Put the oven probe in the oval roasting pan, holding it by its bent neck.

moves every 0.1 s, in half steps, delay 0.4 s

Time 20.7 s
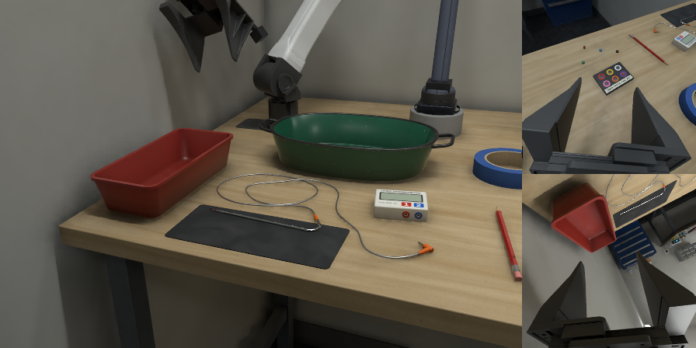C522 R481541463488570430585471456075 L635552389428547449446508584075

hold
R506504488
R515508469500500503496
R525516447502502506500
R534522428502504509492
R541526413503506510500
R547530401503508515491
R549532395505510516500
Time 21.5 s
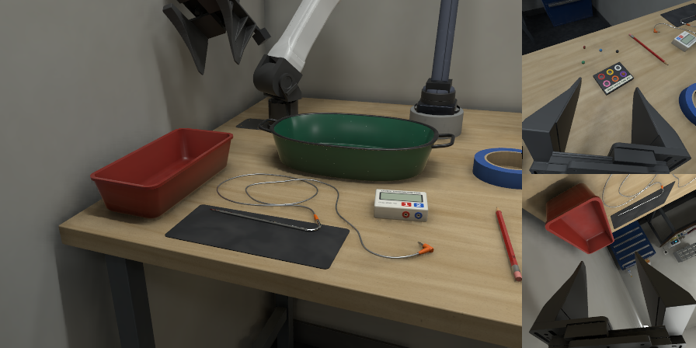C522 R482542461488570430585471457071 L635552389428547449446508584075

R549534395506510515490
R551536393509508516500
R554536394509506516491
R554538394509506513500
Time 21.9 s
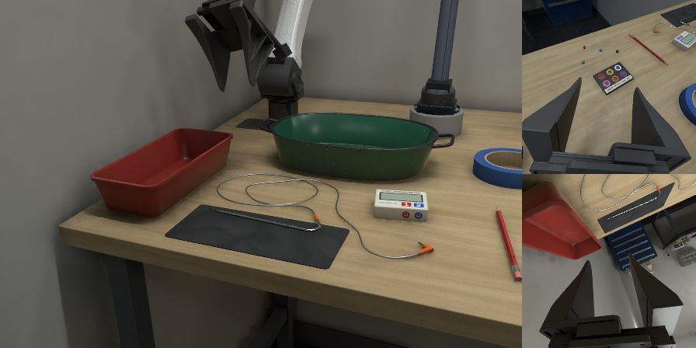C522 R490547446482571432586478455054 L635552389428547449446508584075

R552540395509506513494
R549538397510506510500
R546538407508504507500
R541536418504502505500
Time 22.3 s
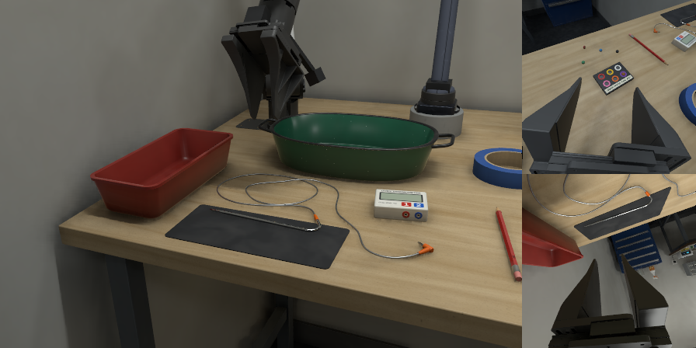C522 R500555424471573438586491449035 L635552389428547449446508584075

R535536432502502503500
R527530443
R521524455
R514516468
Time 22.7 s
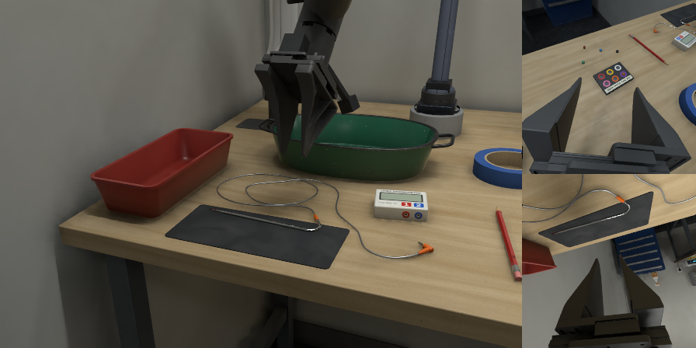C522 R509562405465574443585499447029 L635552389428547449446508584075

R507508482
hold
hold
R499502496
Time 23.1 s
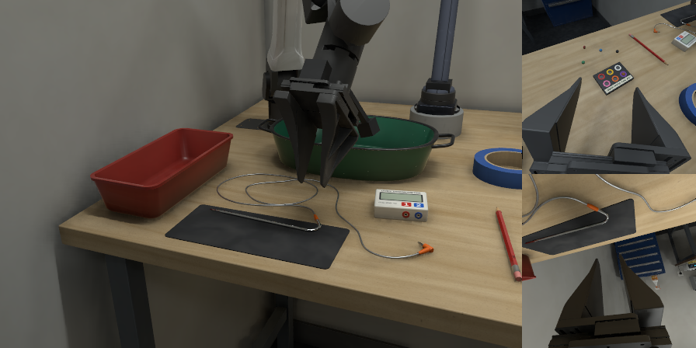C522 R514567396464575444584500446029 L635552389428547449446508584075

R502518499503500498500
R502534503509502496500
R506548505511502495500
R504552505511502495500
R502550503
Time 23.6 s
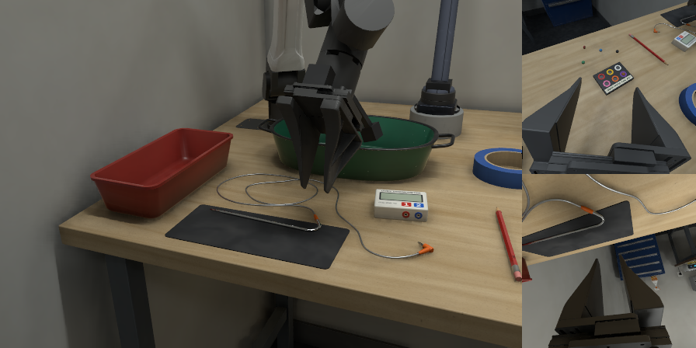C522 R515568395464575444585500447029 L635552389428547449446508584075

R501544502503500498500
R502532499
R502524499
R502514499
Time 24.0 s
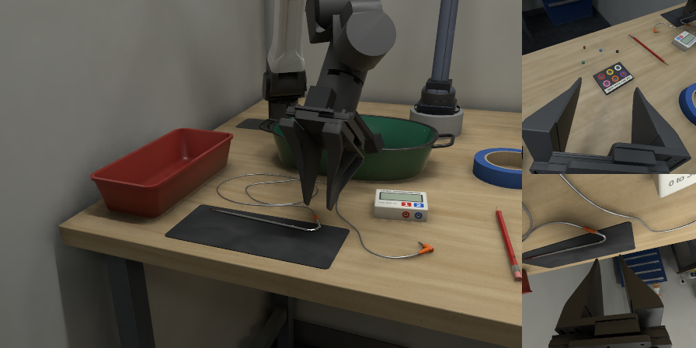C522 R515575395466579449584502446029 L635552389428547449446508584075

hold
R502506499499500498471
hold
hold
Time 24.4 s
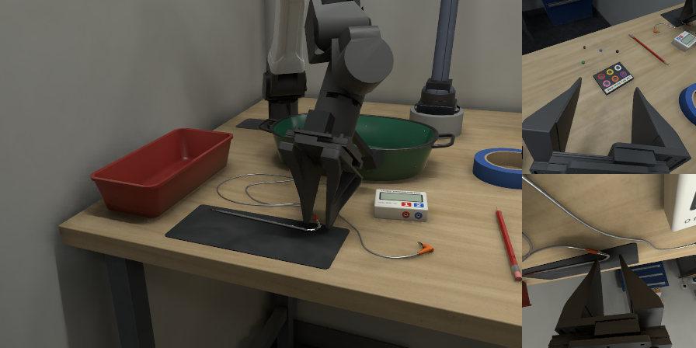C522 R515582396466580450584502446029 L635552389428547449446508584075

R501506502502500499500
hold
R501506502
hold
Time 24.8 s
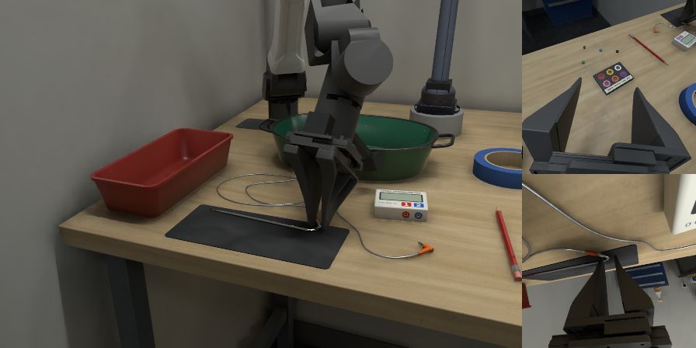C522 R515582395466579450584501446005 L635552389428547449446508584075

hold
R501488502
R502466503
R507442510
R514426519
R528422539497498500500
R544424557494496502500
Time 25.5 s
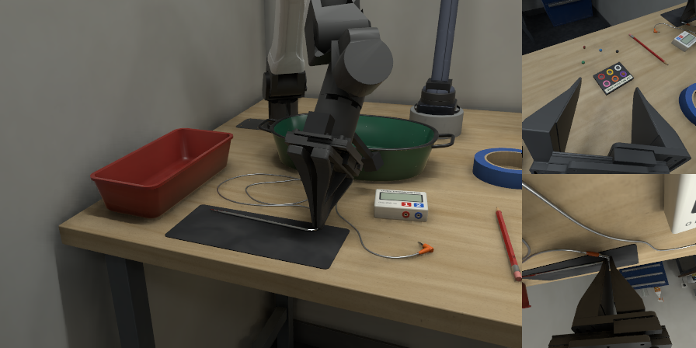C522 R515581395466580450584502446003 L635552389428547449446508584075

R554436574494496505500
R559454588494496505500
R563470595494496505500
R565480599494496505500
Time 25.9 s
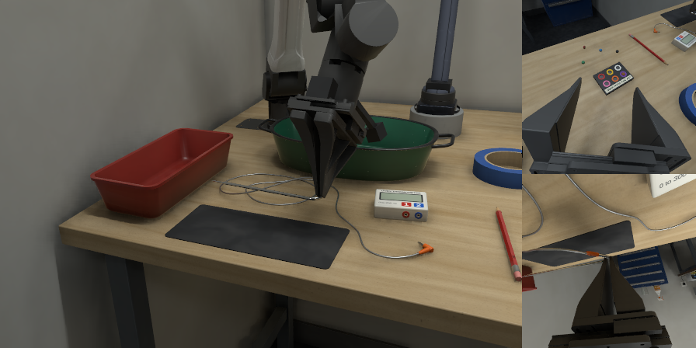C522 R518569399467580449584501447003 L635552389428547449446508584075

R565488599494496505500
R562492598495494504500
R559498593
R553502585498498504500
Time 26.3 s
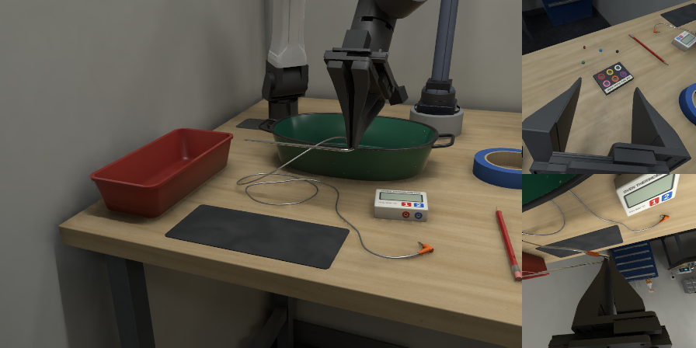C522 R530560414468577444586500450003 L635552389428547449446508584075

R546508573500498503500
R537510560
R530514548498498501500
R522514536
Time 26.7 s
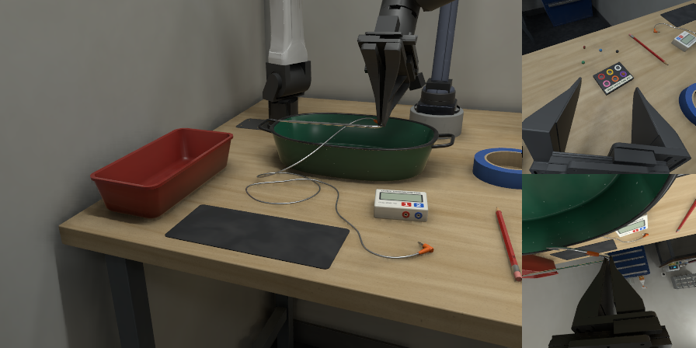C522 R543558432469574441588500453003 L635552389428547449446508584075

R511510522
hold
hold
hold
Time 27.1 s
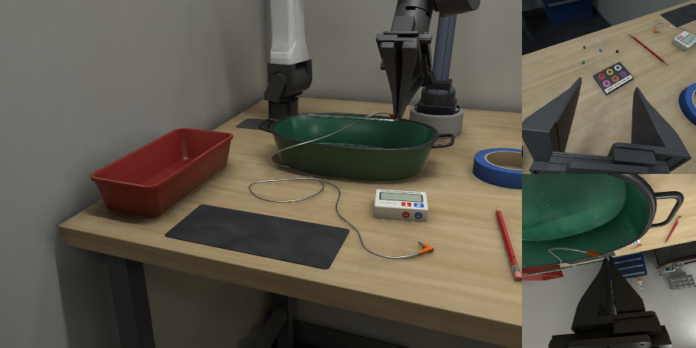C522 R551560444470574440589500455003 L635552389428547449446508584075

R492516496507502500500
R487532492515502497500
R488546494522500493500
R492550496526498491500
R495552496527500490500
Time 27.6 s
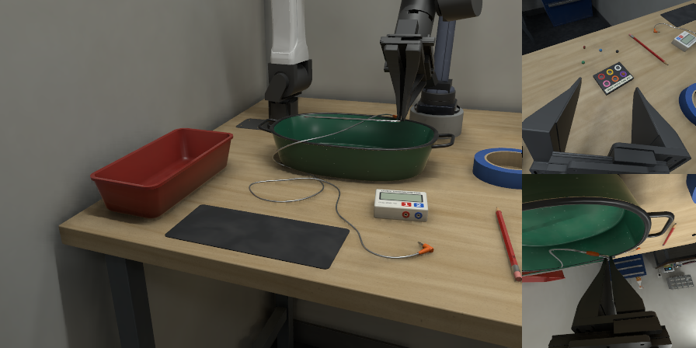C522 R553561446470574439590500455003 L635552389428547449446508584075

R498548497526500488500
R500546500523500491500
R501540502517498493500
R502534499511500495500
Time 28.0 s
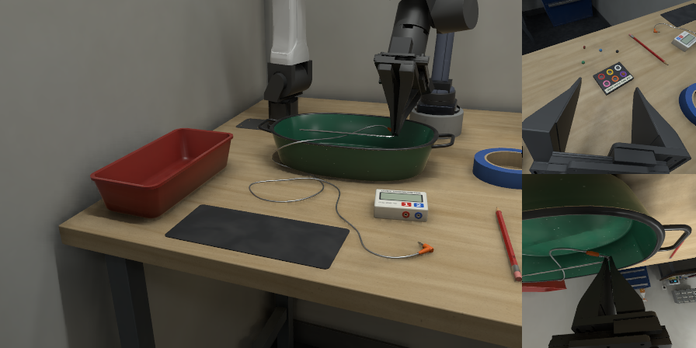C522 R551567445471580448589502455003 L635552389428547449446508584075

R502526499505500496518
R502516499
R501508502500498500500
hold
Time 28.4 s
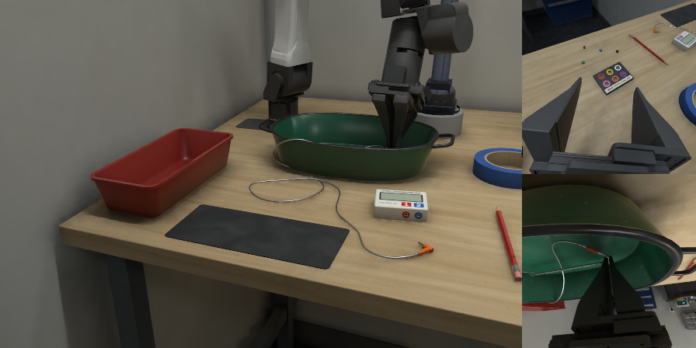C522 R550577445477590462589504455003 L635552389428547449446508584075

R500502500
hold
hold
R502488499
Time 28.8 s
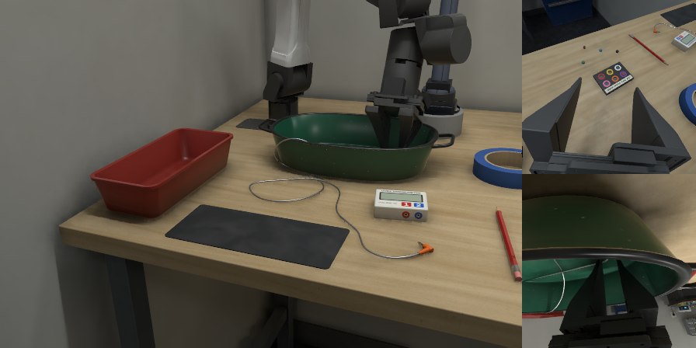C522 R550580445478591464589504455021 L635552389428547449446508584075

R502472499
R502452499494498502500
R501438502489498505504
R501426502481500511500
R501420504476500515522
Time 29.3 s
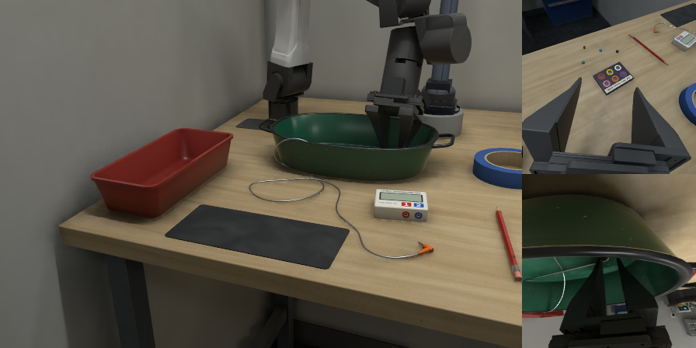C522 R550579445478591464589504455021 L635552389428547449446508584075

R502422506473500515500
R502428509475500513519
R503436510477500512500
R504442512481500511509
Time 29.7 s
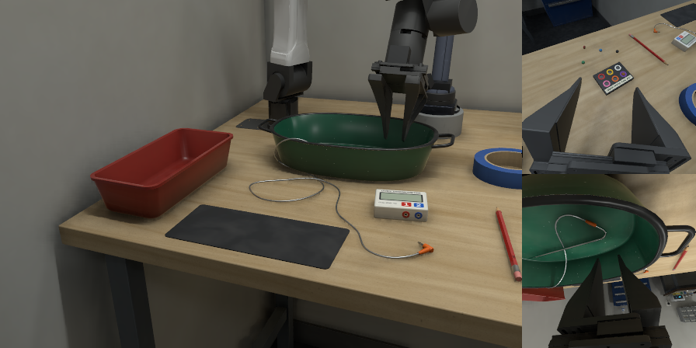C522 R551569445476587458589504455025 L635552389428547449446508584075

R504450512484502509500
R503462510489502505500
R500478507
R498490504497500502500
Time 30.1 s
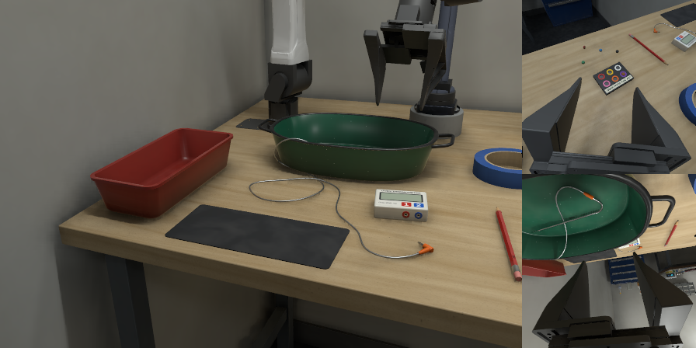C522 R552554447468576443589504456074 L635552389428547449446508584075

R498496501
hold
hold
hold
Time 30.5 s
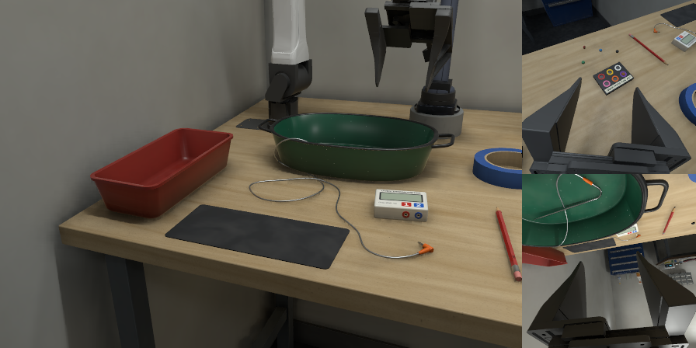C522 R552548449466572439589504455075 L635552389428547449446508584075

hold
hold
hold
hold
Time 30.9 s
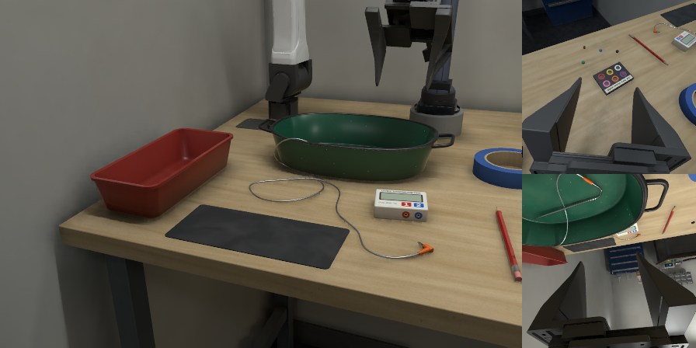C522 R552548449466571439589504455075 L635552389428547449446508584075

hold
hold
hold
hold
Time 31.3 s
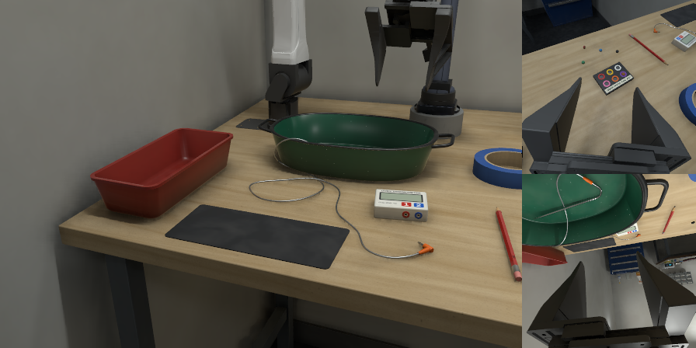C522 R552548449466571439589504455075 L635552389428547449446508584075

done
